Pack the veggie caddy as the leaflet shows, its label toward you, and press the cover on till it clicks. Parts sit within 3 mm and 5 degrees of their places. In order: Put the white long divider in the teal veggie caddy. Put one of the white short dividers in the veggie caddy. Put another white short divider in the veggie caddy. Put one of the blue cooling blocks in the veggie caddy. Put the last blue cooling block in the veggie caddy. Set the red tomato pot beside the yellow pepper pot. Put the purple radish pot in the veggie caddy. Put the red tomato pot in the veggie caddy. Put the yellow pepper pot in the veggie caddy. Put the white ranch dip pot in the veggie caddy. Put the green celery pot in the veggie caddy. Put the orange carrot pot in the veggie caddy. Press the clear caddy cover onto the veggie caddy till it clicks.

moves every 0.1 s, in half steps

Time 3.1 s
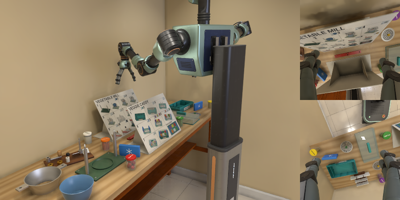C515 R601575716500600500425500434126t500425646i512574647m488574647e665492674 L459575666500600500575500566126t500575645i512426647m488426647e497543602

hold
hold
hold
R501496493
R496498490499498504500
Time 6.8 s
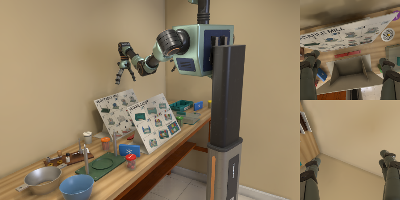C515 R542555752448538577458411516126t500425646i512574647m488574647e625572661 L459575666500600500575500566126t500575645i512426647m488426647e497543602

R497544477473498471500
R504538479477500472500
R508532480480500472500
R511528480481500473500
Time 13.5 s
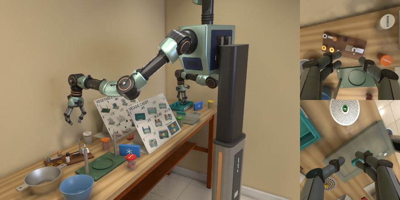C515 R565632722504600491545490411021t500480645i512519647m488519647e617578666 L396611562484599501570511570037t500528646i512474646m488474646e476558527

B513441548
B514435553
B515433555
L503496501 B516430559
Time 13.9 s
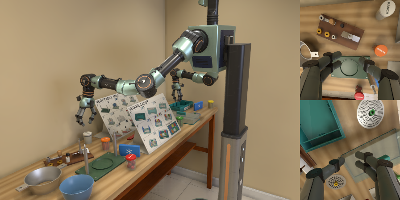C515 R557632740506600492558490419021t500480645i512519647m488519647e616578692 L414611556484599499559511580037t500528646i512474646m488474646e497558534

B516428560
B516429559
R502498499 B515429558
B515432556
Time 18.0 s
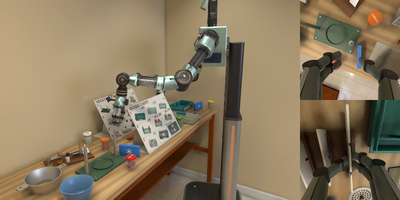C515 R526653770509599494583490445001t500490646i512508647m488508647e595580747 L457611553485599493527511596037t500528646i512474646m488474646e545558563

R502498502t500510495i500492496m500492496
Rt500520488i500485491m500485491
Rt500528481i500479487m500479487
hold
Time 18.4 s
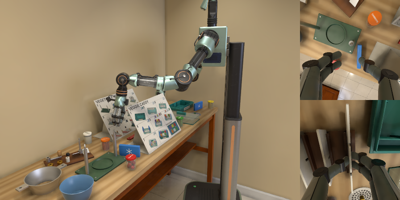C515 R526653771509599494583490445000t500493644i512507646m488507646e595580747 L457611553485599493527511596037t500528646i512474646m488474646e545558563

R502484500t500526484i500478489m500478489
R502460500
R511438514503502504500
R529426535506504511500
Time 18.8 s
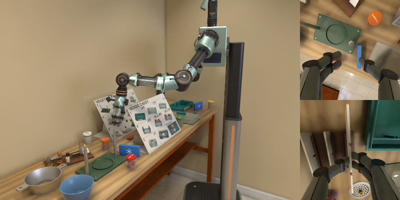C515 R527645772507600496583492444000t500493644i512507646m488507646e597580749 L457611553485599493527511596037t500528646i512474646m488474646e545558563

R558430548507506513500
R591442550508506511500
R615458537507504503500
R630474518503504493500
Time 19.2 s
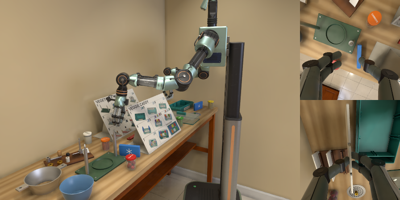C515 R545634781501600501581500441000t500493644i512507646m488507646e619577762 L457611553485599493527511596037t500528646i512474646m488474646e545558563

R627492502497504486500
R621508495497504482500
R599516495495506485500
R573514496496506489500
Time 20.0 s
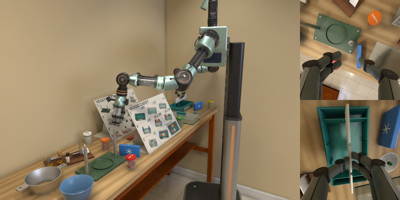C515 R572637781514599498577488437000t500493644i512507646m488507646e642565773 L457611553485599493527511596037t500528646i512474646m488474646e545558563

hold
hold
R500514498500500498500
R500530498499500496500
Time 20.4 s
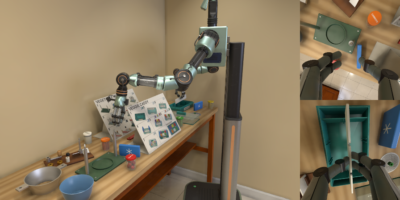C515 R571639781515599498577487437000t500493644i512507646m488507646e641566772 L457611553485599493527511596037t500528646i512474646m488474646e545558563

R500534498
R500528498
R500520498
R500512498
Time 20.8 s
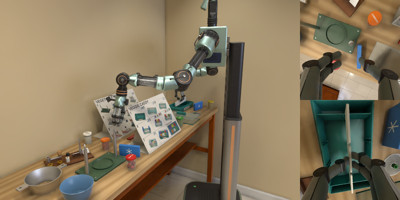C515 R571644780516599498577486438000t500493644i512507646m488507646e639571767 L457611553485599493527511596037t500528646i512474646m488474646e545558563

R499506496
R497504494
R499504496
R502506498496500503500
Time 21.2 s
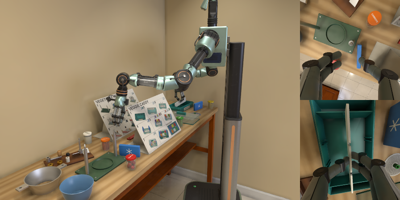C515 R570645780516599498577486438000t500493644i512507646m488507646e638572765 L457611553485599493527511596037t500528646i512474646m488474646e545558563

R504510501495500505500
R505514503493500505500
R504520501493500505500
R502526502495500505500
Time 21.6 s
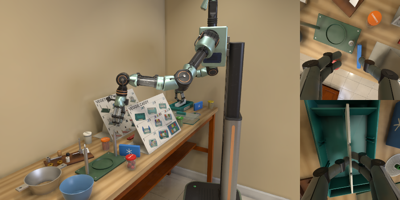C515 R571649780512599493577486438000t500493644i512507646m488507646e639571767 L457611553485599493527511596037t500528646i512474646m488474646e545558563

R502528502
R502526500
R502518500
R502510500
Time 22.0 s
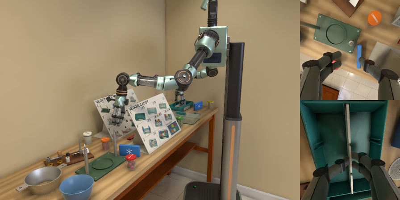C515 R571654780511599492577486438000t500493644i512507646m488507646e638573764 L457611553485599493527511596037t500528646i512474646m488474646e545558563

R502504500
hold
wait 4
Rt500525485i500477487m500478487
hold
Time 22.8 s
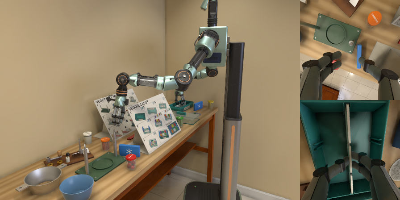C515 R571655780511599493578486438000t500493644i512507646m488507646e638573764 L457611553485599493527511596037t500528646i512474646m488474646e545558563

hold
Rt500513494i500488495m500488495
Rt500501500i500500501m500500501
Rt500499500i500502500m500502500
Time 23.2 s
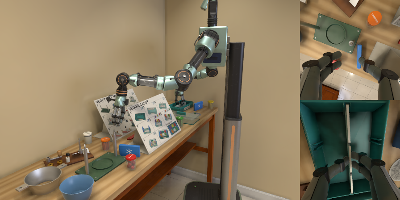C515 R571655780511599493578486438000t500491645i512508647m488508647e638573764 L457611553485599493527511596037t500528646i512474646m488474646e545558563

Rt500498500i500503500m500503500
Rt500497499i500503499m500503499
Rt500492499i500508499m500508499
Rt500490500i500509500m500509500
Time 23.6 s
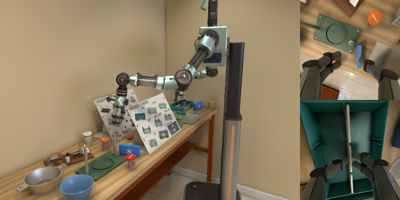C515 R571654780511599493578486438010t500486645i512513646m488513646e638573764 L457611553485599493527511596037t500528646i512474646m488474646e545558563

hold
Rt500496501
hold
R502498500
hold
R502484500
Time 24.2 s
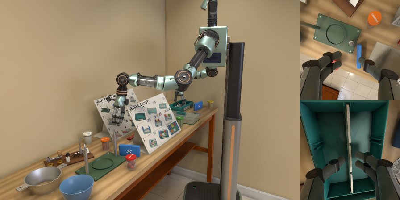C515 R571654780511599493578486438022t500480646i512519647m488519646e638573764 L457611553485599493527511596037t500528646i512474646m488474646e545558563

R502460500
R496440501500510500500
R484430499502526502500
R469442500507546503500
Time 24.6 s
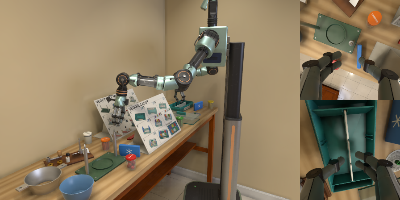C515 R569644780510599493572487432022t500480646i512519647m488519646e639569769 L457611553485599493527511596037t500528646i512474646m488474646e545558563

R459468498509560504500
R455486496509568502500
R452494495507572503500
R453494497507572503500
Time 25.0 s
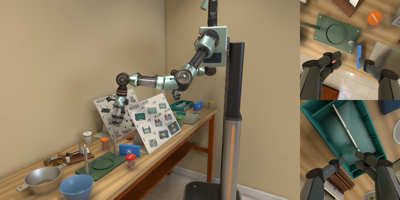C515 R560640779505600495535493407022t500480646i512519647m488519646e634572768 L457611553485599493527511596037t500528646i512474646m488474646e545558563

R455494496507572503500
R456494494507572503500
R456496494505574503500
R456496492504572501500
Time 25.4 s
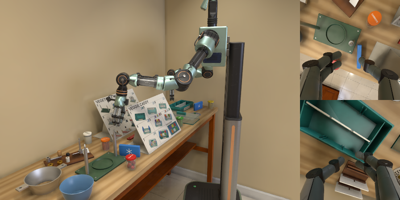C515 R550639778502600497485497401022t500480646i512519647m488519646e627576763 L457611553485599493527511596037t500528646i512474646m488474646e545558563

R454494493502574502500
R453494491502572502500
R456494492502574502500
R455494490502574502500
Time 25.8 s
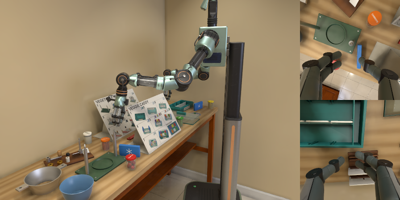C515 R540638776500600498437499422022t500480646i512519647m488519646e617580758 L457611553485599493527511596037t500528646i512474646m488474646e545558563

R455494490502572502500
R455492490503572504500
R455492490503572504500
R453490491503572504500
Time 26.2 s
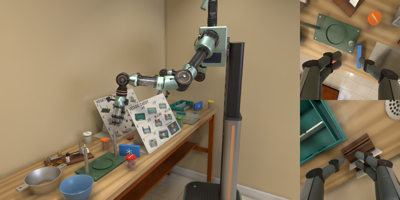C515 R530637774498600501407499463022t500480646i512519647m488519646e608581753 L457611553485599493527511596037t500528646i512474646m488474646e545558563

R451490491501572504500
R452490493501572506500
R452490495502572508500
R454488495502572508500
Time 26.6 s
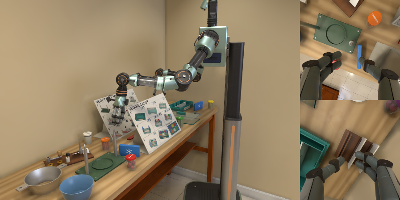C515 R520635772496600503401495513022t500480646i512519647m488519646e599581748 L457611553485599493527511596037t500528646i512474646m488474646e545558563

R457488498500566508500
R463490499500556508500
R474492501500542508500
R486496501499526506500
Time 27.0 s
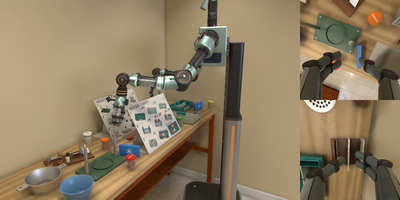C515 R512634772492600505414491550022t500480646i512519647m488519646e593580746 L457611553485599493527511596037t500528646i512474646m488474646e545558563

hold
R500498502
hold
hold
hold
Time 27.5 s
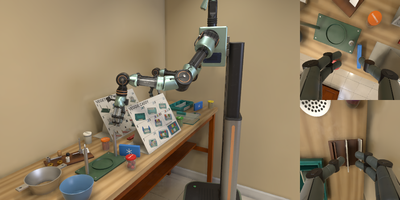C515 R511633772491599505417490555022t500480646i512519647m488519646e592580746 L457611553485599493527511596037t500528646i512474646m488474646e545558563

R504522501t500504500i500496500m500496500
R506548501t500507498i500495499m500495499
R508570500t500503500i500497500m500497500
R506578501t500508497i500494498m500494498
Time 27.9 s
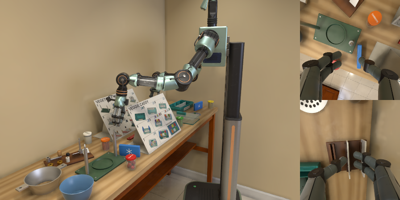C515 R511644772492600505417490555013t500485645i512515646m488515646e593580745 L457611553485599493527511596037t500528646i512474646m488474646e545558563

R506568499t500515494i500488496m500488496
R504550499t500502499i500497499m500498499
R502526500t500494503i500504502m500504502
Rt500489505m500507503
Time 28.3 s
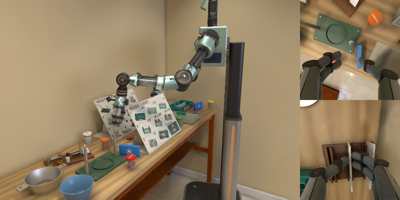C515 R512653771491600505417490554008t500487644i512513646m488513646e591580744 L457611553485599493527511596037t500528646i512474646m488474646e545558563

R502502502500502500500i500505502m500504502
Rt500498501i500502501
hold
hold
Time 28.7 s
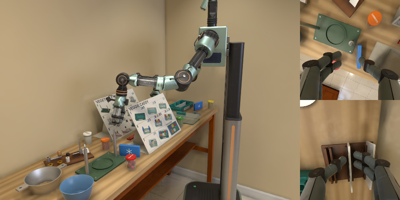C515 R512653772492600505417490555015t500484646i512516647m488515647e591580744 L457611553485599493527511596037t500528646i512474646m488474646e545558563

hold
hold
R502498502
hold
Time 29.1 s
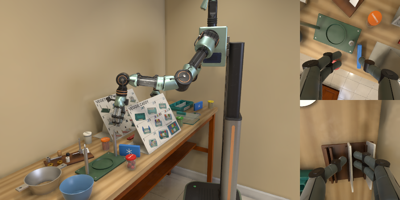C515 R512653772492600505417490555014t500484646i512516647m488515647e591580744 L457611553485599493527511596037t500528646i512474646m488474646e545558563

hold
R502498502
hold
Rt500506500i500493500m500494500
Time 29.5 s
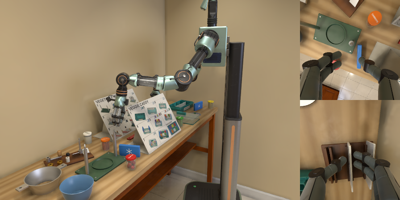C515 R512653772492600505417490555014t500484646i512516647m488515647e591580744 L457611553485599493527511596037t500528646i512474646m488474646e545558563

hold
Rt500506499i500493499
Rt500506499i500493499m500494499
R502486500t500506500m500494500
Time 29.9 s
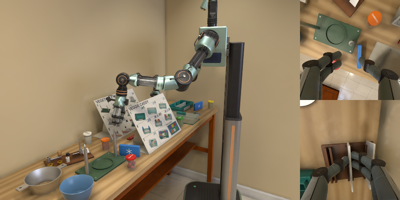C515 R512653772492600505417490555001t500490646i512508647m488509647e591580744 L457611553485599493527511596037t500528646i512474646m488474646e545558563

R502462500t500501500i500499500m500499500
R514440510501490504500t500511494i500491495m500492496
R533428524500474508500t500521487i500483491m500484491
R559438531502456512500t500528482i500477488m500478488
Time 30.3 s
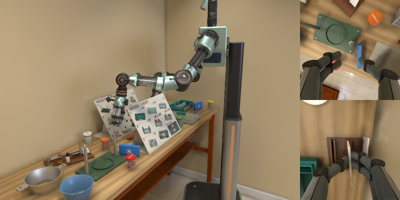C515 R515641775487599504412487545000t500492645i512507646m488508646e597581747 L457611553485599493527511596037t500528646i512474646m488474646e545558563

R581454531504440511500t500526483i500478488
R598470522506430509500m500478488
R603478509509428504500t500525485i500477488
R607482494510428500500
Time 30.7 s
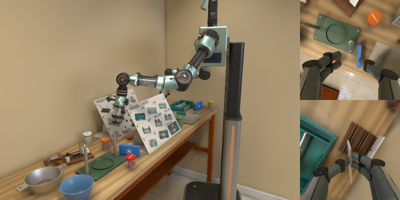C515 R535635778480598502402480498000t500493644i512507647m488508646e621579760 L457611553485599493527511596037t500528646i512474646m488474646e545558563

R607488484510430498500
R606494478509430496500
R609498473509430494500
R607502472507432495500
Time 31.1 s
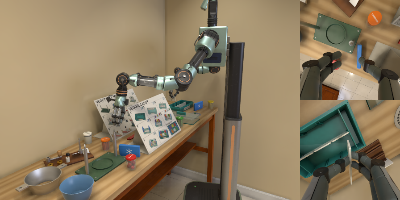C515 R557634774482598500415485450000t500493644i512507647m488508646e643567770 L457611553485599493527511596037t500528646i512474646m488474646e545558563

R603508472505434495500
R585510478503446495500
R560508484501462496500
R504500499498498500500
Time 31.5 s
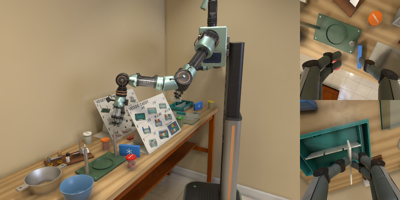C515 R565635771484599498426487434000t500493644i512507647m488508646e652557776 L457611553485599493527511596037t500528646i512474646m488474646e545558563

hold
hold
R504498501
hold
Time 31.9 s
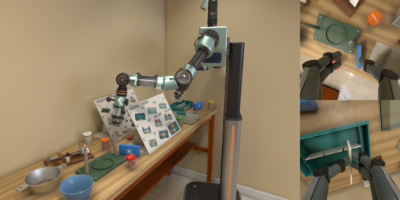C515 R565635771484599497427486433000t500493644i512507647m488508646e652557776 L457611553485599493527511596037t500528646i512474646m488474646e545558563

R503498504500506500500
R503500507499518496500
R504500511499534494500
R503500516498550490500
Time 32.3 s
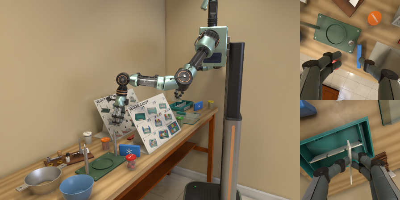C515 R566635772487599499417488446000t500493644i512507647m488508646e651558776 L457611553485599493527511596037t500528646i512474646m488474646e545558563

R502500520498562488500
R500500520498568490500
R500500520498572490500
R500502520500572490500
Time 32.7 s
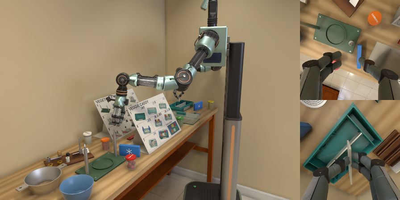C515 R566635777495600502400495492000t500493644i512507647m488508646e648562774 L457611553485599493527511596037t500528646i512474646m488474646e545558563

R500502520500572492500
R499504518502572491500
R499504516502572491500
R497504515503572493500
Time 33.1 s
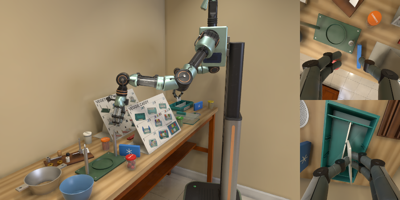C515 R565637780503600504409501541000t500493644i512507647m488508646e643566771 L457611553485599493527511596037t500528646i512474646m488474646e545558563

R497504515503572493500t500524486i500476487
R496504511504572491500
R498504509504572491500
R497504507504572491500
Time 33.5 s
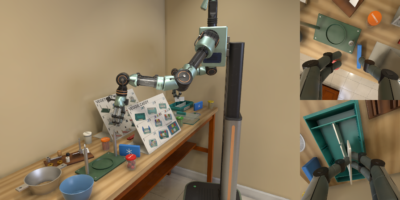C515 R564638783511599503441504581000t500493644i512507647m488508646e637570769 L457611553485599493527511596037t500528646i512474646m488474646e545558563

R495502507506572491500
R494502503506570491500
R494502501508570488500
R495502497508572486500
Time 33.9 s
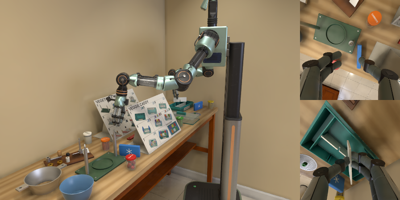C515 R563638783520598500488502599000t500493644i512507647m488508646e630574766 L457611553485599493527511596037t500528646i512474646m488474646e545558563

R493498495508570486500
R493496493508570486500
R492496489509570484500
R493494487509566484500m500477487
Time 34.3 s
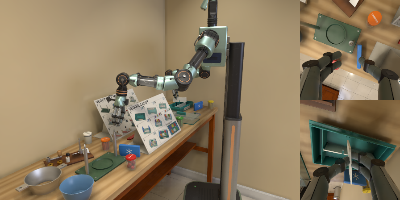C515 R561638781529596494537495593000t500493644i512507647m488508646e622576764 L457611553485599493527511596037t500528646i512474646m488474646e545558563

R494492489509556484500
R496492491508542486500
R497494494504526491500
R502496498501512496500
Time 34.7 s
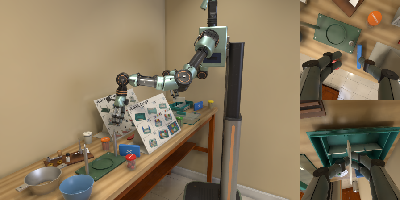C515 R560637779534593489559487580000t500493644i512507647m488508646e616577762 L457611553485599493527511596037t500528646i512474646m488474646e545558563

R502498500
hold
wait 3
R500498500
hold
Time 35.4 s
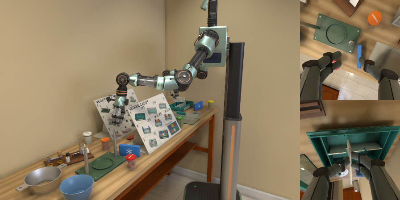C515 R560637779534593489559487579000t500493644i512507647m488508646e616577762 L457611553485599493527511596037t500528646i512474646m488474646e545558563

hold
R502500500
hold
hold
R504510499
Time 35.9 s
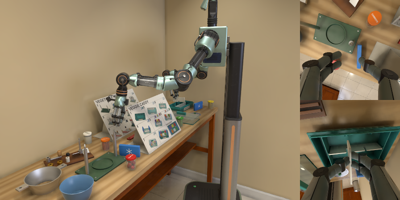C515 R560637779534593489559487579000t500493644i512507647m488508646e616577762 L457611553485599493527511596037t500528646i512474646m488474646e545558563

R504524497
R504530497
R502526500
R500518500t500523487i500476486
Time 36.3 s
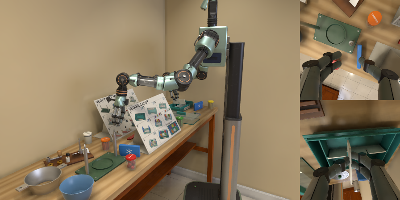C515 R560642779534593489559487579000t500493644i512507647m488508646e615578760 L457611553485599493527511596037t500528646i512474646m488474646e545558563

R500514502
R499508504
R497504505502500502500
R498502502
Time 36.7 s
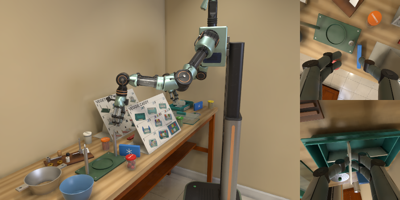C515 R559645779534593490559487579000t500493644i512507646m488508646e614579759 L457611553485599493527511596037t500528646i512474646m488474646e545558563

R500502500503500504500
R504506499505500507500
R506510499508500509500
R506516499508500509500
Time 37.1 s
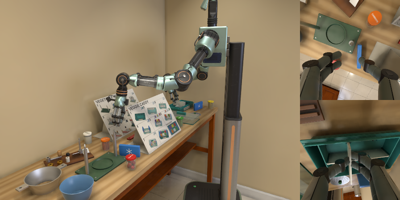C515 R559646779531595493560487579000t500493644i512507646m488507646e616579758 L457611553485599493527511596037t500528646i512474646m488474646e545558563

R504524497505500507500
R504532497503500506500
R504534497
R504528499
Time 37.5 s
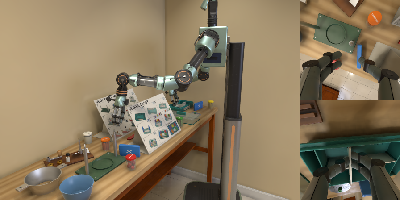C515 R560652779527596495560487579000t500493644i512507646m488507646e618580756 L457611553485599493527511596037t500528646i512474646m488474646e545558563

R502516502
R502506502
hold
hold
